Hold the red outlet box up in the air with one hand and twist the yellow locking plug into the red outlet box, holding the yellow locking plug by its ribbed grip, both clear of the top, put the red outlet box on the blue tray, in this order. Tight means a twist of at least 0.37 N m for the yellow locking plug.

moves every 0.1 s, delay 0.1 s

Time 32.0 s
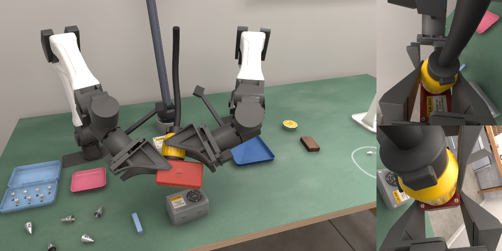C533 R491604358570547447502424435060 L488594371411536472517583553054

R522449523487483487500 L503514487495498484500
R521450521487484487500 L503513487495497488500
hold
hold
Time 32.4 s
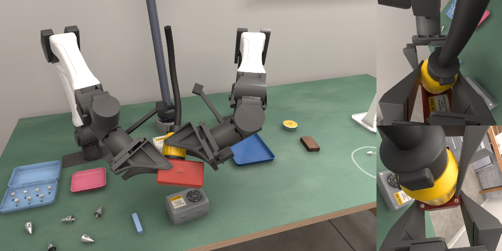C533 R492603358570548447501425434060 L488594371413543477526581552054

hold
R512463511489490492500 L502498497495497498500
R505474501491497495500 L500482508496499505500
R497485493493502499500 L497471517496503509500
R491493486495507501500 L495462522496507510500
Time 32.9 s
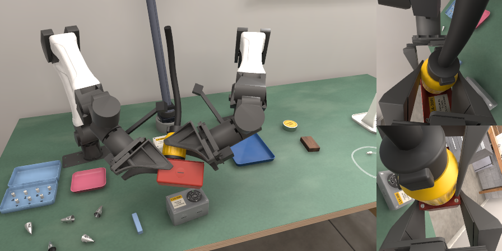C533 R491604358570549447502425434060 L488594372412541476524582552054

R491492485495507500500 L495458522
R492491485
hold
hold
